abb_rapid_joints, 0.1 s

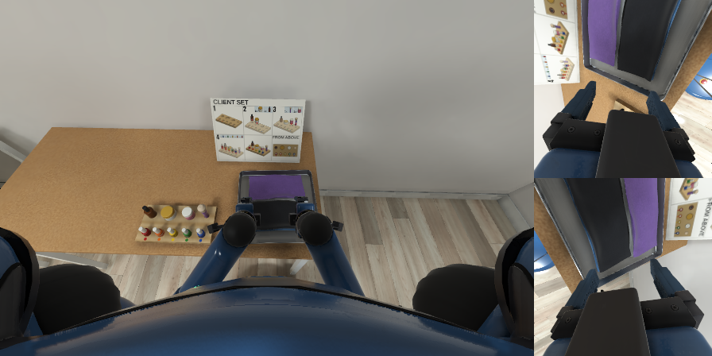R joints -31 -21 143 -15 -94 -65, 363 -111 173, 52 2 -86, 86 2 52, 94. L joints -43 -16 139 -21 -99 -55, 361 66 174, 52 1 -86, -86 -1 -52, 93. Torso joints 715. Base. Head 0 58. Camera 100 0 827, 53 0 -85, 0 -100 0
T_ROB_R: MoveAbsJ [-31.1,-20.6,142.7,-14.7,-94.2,-64.9], vmax, fine, tool0;
T_ROB_R: g_MoveTo 93.6;
T_ROB_L: MoveAbsJ [-42.6,-15.6,139.1,-21.1,-99.1,-54.6], vmax, fine, tool0;
T_ROB_L: g_MoveTo 92.7;
Set_torso [715.4];
Set_base [0.0,0.0,0.0];
Set_head [0.0,57.9];

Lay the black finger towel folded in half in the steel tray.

T_ROB_R: MoveAbsJ [-31.0,-17.5,143.8,-14.9,-99.0,-65.9], vmax, fine, tool0;
T_ROB_R: g_MoveTo 94.0;
T_ROB_L: MoveAbsJ [-40.8,-13.3,140.6,-20.0,-102.6,-57.2], vmax, fine, tool0;
T_ROB_L: g_MoveTo 93.6;
Set_head [-0.1,57.9];
